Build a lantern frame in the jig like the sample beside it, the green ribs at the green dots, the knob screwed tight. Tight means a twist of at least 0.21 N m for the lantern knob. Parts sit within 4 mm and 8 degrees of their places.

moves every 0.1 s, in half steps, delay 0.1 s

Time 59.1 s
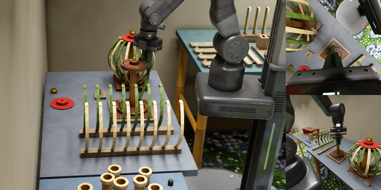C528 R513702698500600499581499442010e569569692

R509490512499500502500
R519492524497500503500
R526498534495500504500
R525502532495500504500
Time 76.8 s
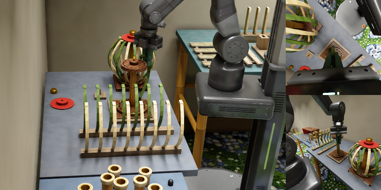C528 R514700699501600499581499442010e571569693

R521498523
R517498516
R511500509
R503500503
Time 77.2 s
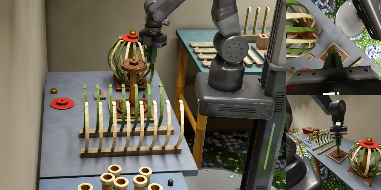C528 R518699704501600499581499442010e574568695

hold
hold
hold
R499500498
R496500495
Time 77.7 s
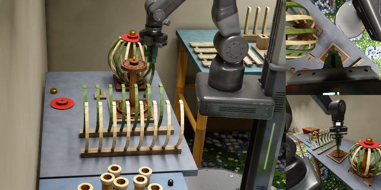C528 R519699704501600500581499442010e574568695

R494500493
R492502492
R492502492
R493502491
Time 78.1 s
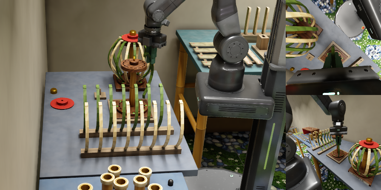C528 R517700703501600500581499442010e573568694

R493500491
R493500491
R493502491
R493502491
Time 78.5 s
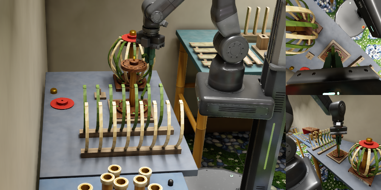C528 R516700701501600500581499442010e572568694

R493500491
R493500491
R494502493
R495502495
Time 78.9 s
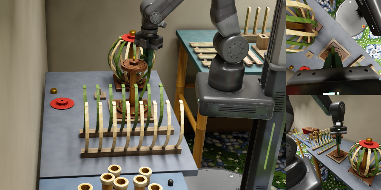C528 R514700699501600500581499442010e570569693

R497502497
R499504498
R502506499
R502508499
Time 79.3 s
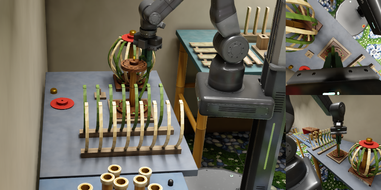C528 R513701698501600500581499442010e569569693

R500500500
hold
hold
hold
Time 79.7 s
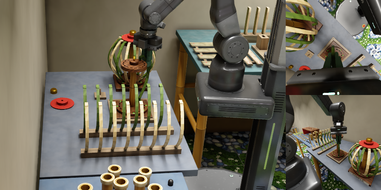C528 R513701698501600500581499442010e569569693

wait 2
R505494505
R511492509
R520492519
R524496527
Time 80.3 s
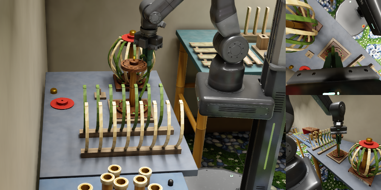C528 R514700699501600499581499442010e571569693

R523498523
R517498516
R509498510
hold
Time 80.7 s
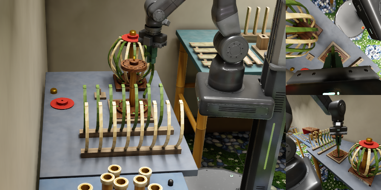C528 R519699704501600499581499442010e574568695

hold
hold
hold
R499500498
R496500495
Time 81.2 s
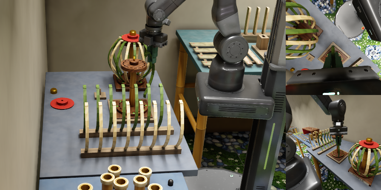C528 R519699704501600500581499442010e574568695

R493502491
R493502489
R493502491
R493500491
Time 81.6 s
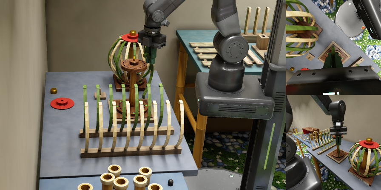C528 R517700702501600500581499442010e573568694

R493500491
R493500491
R493502491
R492502492
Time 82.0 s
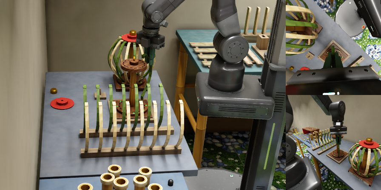C528 R516700700501600500581499442010e572568694

R492502492
R493500491
R493500491
R496502495
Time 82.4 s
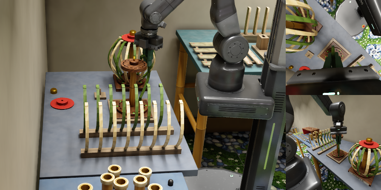C528 R514700699501600500581499442010e570569693

R497504497
hold
R499504498
R500508500
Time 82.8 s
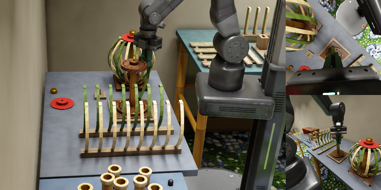C528 R513701698501600500581499442010e569569692

R500510500
R500500500500500500500
hold
hold
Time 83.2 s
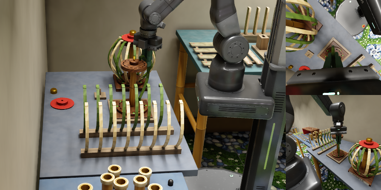C528 R513701698501600500581499442010e569569693

hold
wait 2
R505494505
R511490509
R520492519
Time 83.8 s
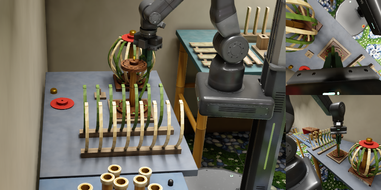C528 R514700699501600500581499442010e570569693

R524496527
R521498525
R517498518
hold
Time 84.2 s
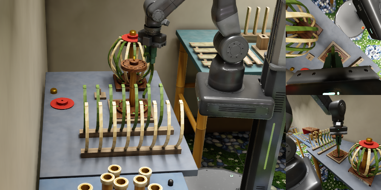C528 R518699703501600500581499442010e574568695

R503498503
hold
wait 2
R499500498
R496502495
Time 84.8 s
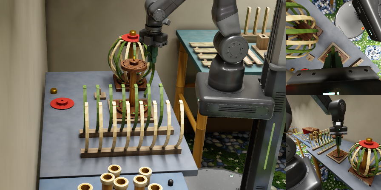C528 R519699704501600500581499442010e575568695

R493502491
R493502491
R493502491
R493500491
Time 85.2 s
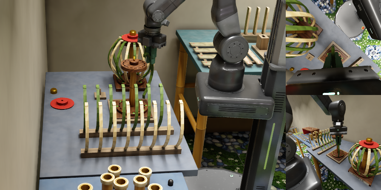C528 R517700702501600500581499442010e573568694

R493500491
R493502491
R492502492
R492502492
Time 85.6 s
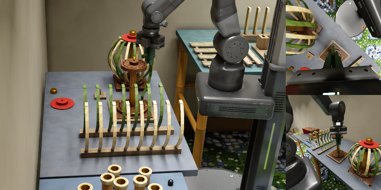C528 R516700701501600500581499442010e572568694

R493502491
R493500491
R493500491
R494502493
